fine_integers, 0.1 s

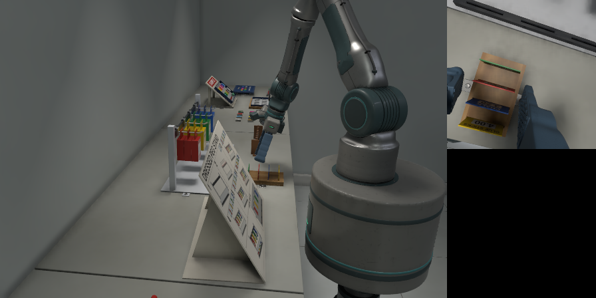R 374 -291 87, 30 4 -95, 16 -99 1, 73. Base. Camera 127 1090 611, 25 -90 -34, -96 -27 1
37383,-29106,8743,-30775,-2473,-4728,7279,0,0,0

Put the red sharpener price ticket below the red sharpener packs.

37399,-28708,7424,-30779,-2471,-4725,8279,13,-2,1
